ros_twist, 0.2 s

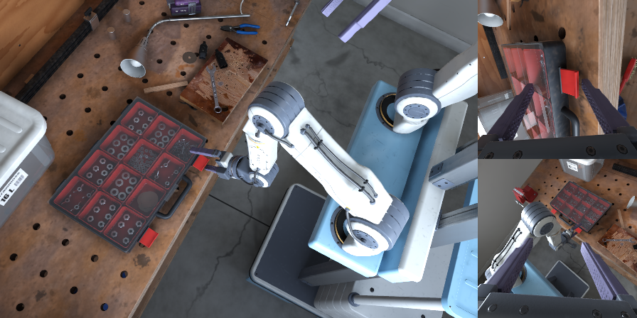R 560 -23 623, 30 55 -78, 54 -77 -34, 80. L 724 128 50, 76 -3 -65, -65 4 -76, 80. Camera 573 521 1124, 4 -39 -92, -89 -44 15

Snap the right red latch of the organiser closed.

right_twist: {linear: {x: 0.000, y: 0.000, z: 0.000}, angular: {x: 0.00, y: 0.00, z: 0.00}}
right_gripper: {position: 0.080}
left_twist: {linear: {x: 0.014, y: -0.002, z: 0.035}, angular: {x: 0.00, y: 0.00, z: 0.00}}
left_gripper: {position: 0.080}
